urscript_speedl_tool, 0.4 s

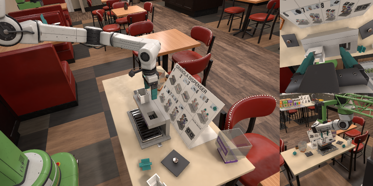R 9 554 680, 0 100 0, 33 0 -94, 88. Base. Camera 1549, -6 63 77, 100 9 0

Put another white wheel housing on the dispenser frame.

speedl(in_tool([0.000, 0.001, 0.000, 0.00, 0.00, 0.00]), a=5)
rq_move(16)
set_base([0.093, -0.165, 0.001])
